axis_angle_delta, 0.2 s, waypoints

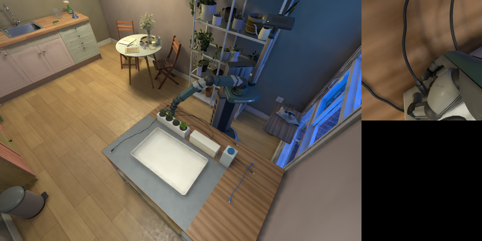R 119 -733 855, -25 -79 -56, 41 44 -80, 18, tips 17 24 107, 18 70 108, 7 44 68. Base. Camera 1271 -690 2159, -63 6 -77, 7 100 2

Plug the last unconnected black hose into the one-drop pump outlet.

position: 0.2 0.7 0.8; rotation: -0.24 -0.59 -0.77 0.3; gripper: 1.8; thumb: 0.0 -0.1 0.0; index: -0.1 0.0 0.0; middle: 0.0 0.0 0.5
base: 0.0 0.0 0.0
